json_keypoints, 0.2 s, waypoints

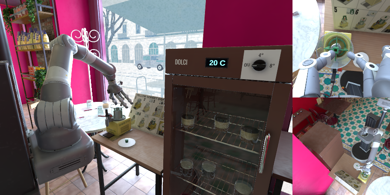R 570 469 256, 26 7 -96, 28 -96 0, 34, tips 0 -30 176, 30 116 164, 0 28 178, -30 116 164. Base. Camera -32 -650 639, 60 76 -26, 78 -62 -1
{"arm": {"points": [538.9, 460.3, 371.8, 562.7, 494.9, 256.2, 577.7, 442.8, 256.4], "thumb": [0.0, -29.6, 175.8], "index": [30.3, 116.4, 163.7], "middle": [0.0, 27.9, 178.2], "ring": [-30.3, 116.1, 163.9]}, "base": [0.0, 0.0, 0.000]}

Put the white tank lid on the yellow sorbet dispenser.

{"arm": {"points": [539.7, 403.6, 389.9, 560.1, 452.4, 278.6, 580.9, 401.2, 273.8], "thumb": [0.0, -29.9, 175.6], "index": [30.3, 123.4, 157.7], "middle": [0.0, 28.6, 178.2], "ring": [-30.3, 124.1, 157.9]}}
